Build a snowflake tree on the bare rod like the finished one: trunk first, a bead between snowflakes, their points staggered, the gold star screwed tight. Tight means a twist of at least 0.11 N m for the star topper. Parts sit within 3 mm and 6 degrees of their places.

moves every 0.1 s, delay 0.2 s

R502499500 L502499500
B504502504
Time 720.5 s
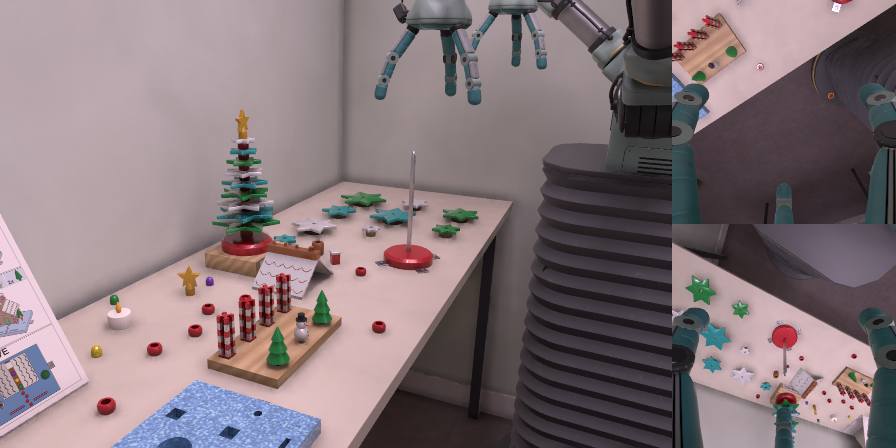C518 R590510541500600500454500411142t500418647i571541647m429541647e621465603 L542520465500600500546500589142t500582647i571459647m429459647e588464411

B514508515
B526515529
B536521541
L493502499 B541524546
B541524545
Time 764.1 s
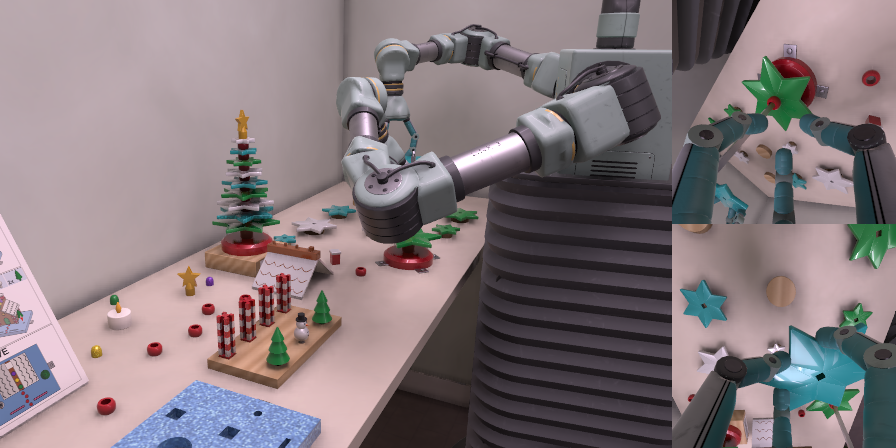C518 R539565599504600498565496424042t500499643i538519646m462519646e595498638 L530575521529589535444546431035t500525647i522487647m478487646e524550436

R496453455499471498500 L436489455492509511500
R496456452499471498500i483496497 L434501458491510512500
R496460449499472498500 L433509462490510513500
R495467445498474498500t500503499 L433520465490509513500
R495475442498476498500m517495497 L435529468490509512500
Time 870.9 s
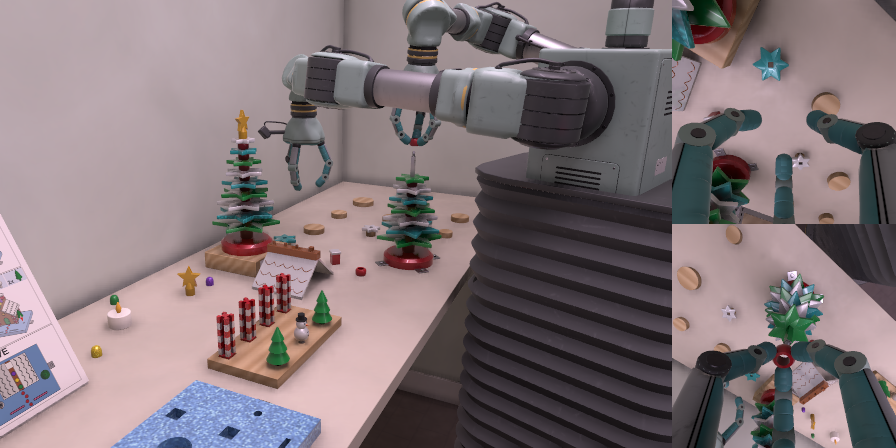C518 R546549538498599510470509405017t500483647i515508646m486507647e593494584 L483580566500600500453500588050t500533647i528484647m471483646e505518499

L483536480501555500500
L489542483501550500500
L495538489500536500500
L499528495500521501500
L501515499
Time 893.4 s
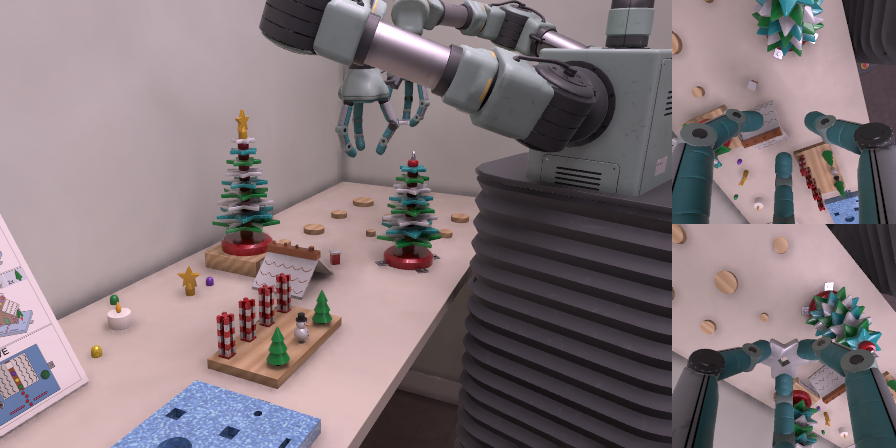C518 R545539567499600501483500401027t500479646i519511646m482511646e609489595 L512552513504600505598497483046t500531646i527485646m473484646e493495441

R499515451500486499500 L430529471496444500500
R497531450500487500500 L430530474496444501500
R497535455499489500500 L430531477497445501500
R500529465499493500500 L431533481497448501500
R503518476 L431535484498452502500
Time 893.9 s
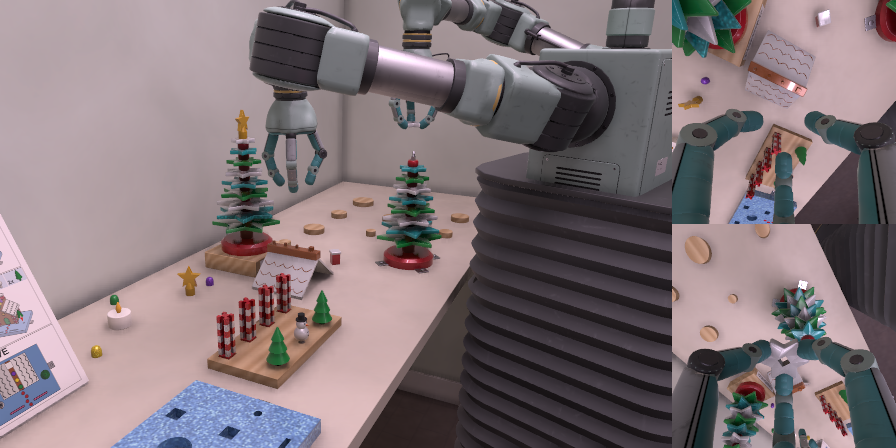C518 R545545545500600501505501400027t500479646i519511646m482511646e599492589 L479566498503600502575496567046t500531646i527485646m473484646e492506428

R504507488 L431537488498457502500
L432538491498462502500
L438539495499468502500
L447538498499475502500
L464532501500485502500
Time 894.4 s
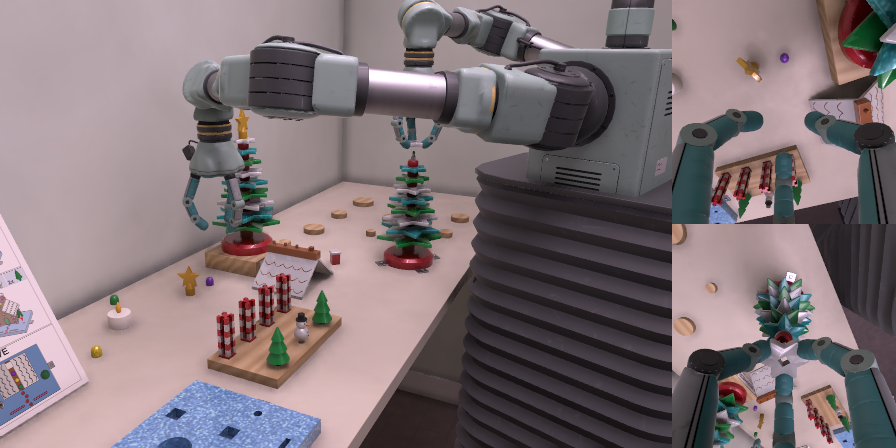C518 R545550538500600500508500400027t500479646i519511646m482511646e596495587 L447585491502600500515500599046t500531646i527485646m473484646e489517436

L481523503
L494512503
hold
hold
Ri490496496m510492495 L502498501
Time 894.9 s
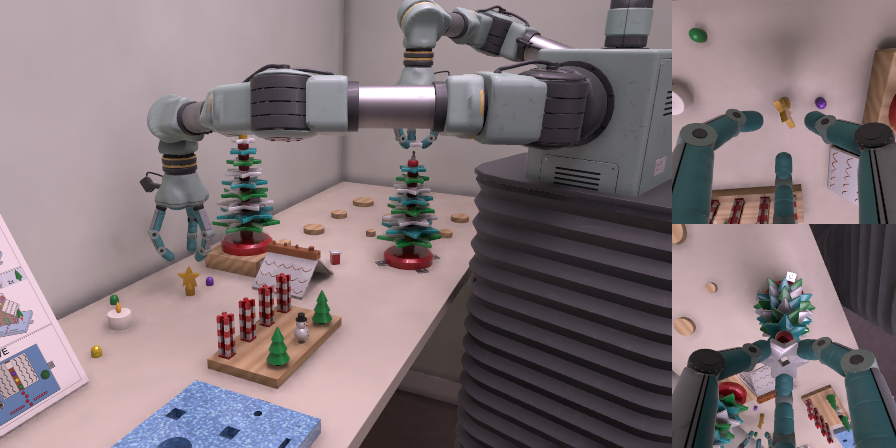C518 R545550539500600500508500400027t500479646i519511646m482511646e596495587 L436595491501600500501500600046t500531646i527485646m473484646e489523444

hold
R501500500 L501499501
R501502499502500499500 L502504500
R501505499504500497500 L502511500500499501500
R501506499 L502522500
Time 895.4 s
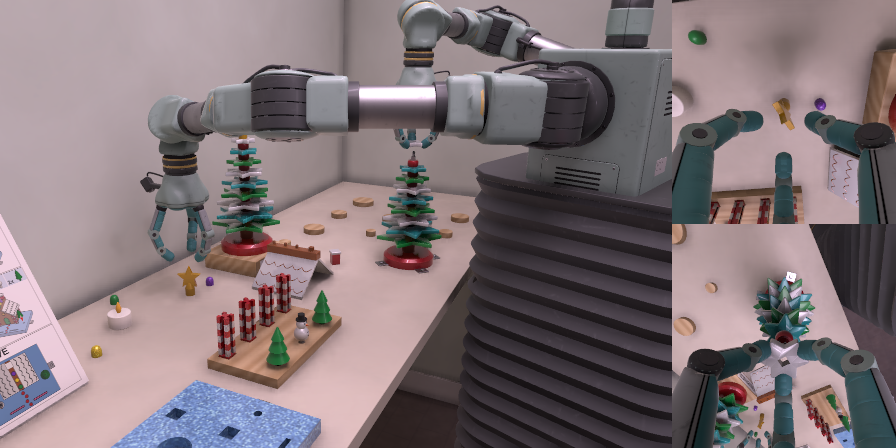C518 R545551539501600501508501400027t500479646i518511646m481510646e595495587 L436596491500600500502500600046t500531646i527485646m473484646e489524445

R501507499 L502529500
R501508500 L502532500
R502509501 L502528500
R502510500 L502521500
R502509500 L502513500
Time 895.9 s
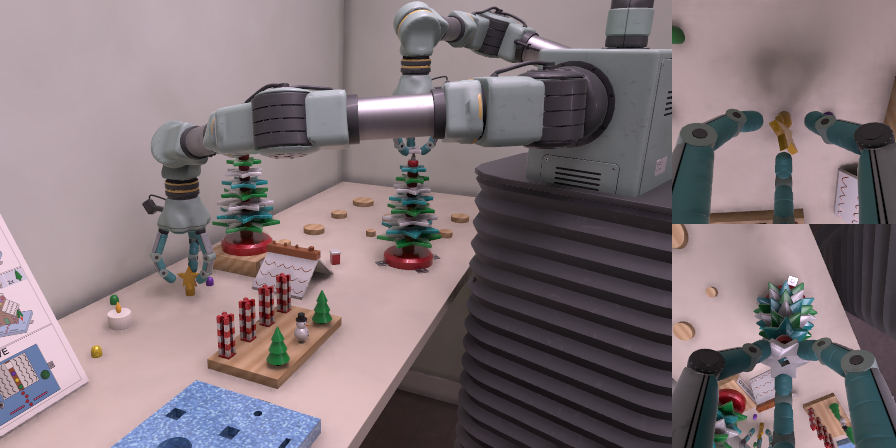C518 R545555539503600504508503400027t500479646i518511646m481510646e593497586 L436609491500600500501500600046t500531646i527485646m473484646e489531447

R502506499i491494496m511493495
L502501499
hold
hold
hold
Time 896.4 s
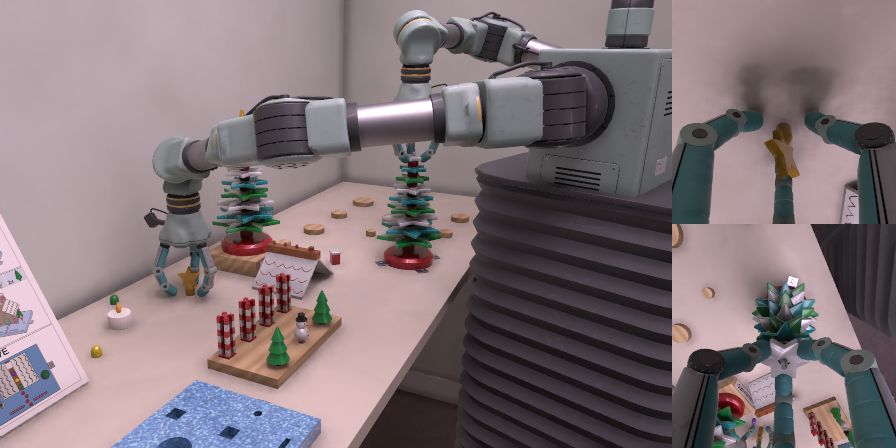C518 R545558538503600504508503400027t500479646i519511646m482510646e593499586 L436613491500600500501500600046t500531646i527485646m473484646e489533448

hold
hold
L502497500
L503497500
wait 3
Lt500496500i497502500m503502500
